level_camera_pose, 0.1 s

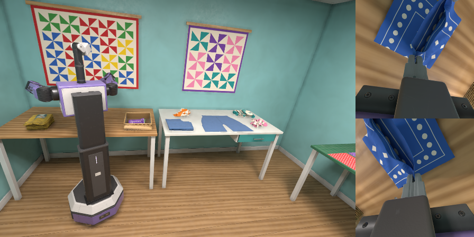R -919 780 1804, 17 96 -21, -95 22 24, 3. L -899 778 1658, 12 92 36, 83 -29 47, 2. Base. Camera 881, 4 39 92, 100 -9 0
R270695701517596479405522524003 L275695664512592536583471547002 B500500500

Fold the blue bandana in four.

R264701701519596480409525534000 L269700663516592536576465554000
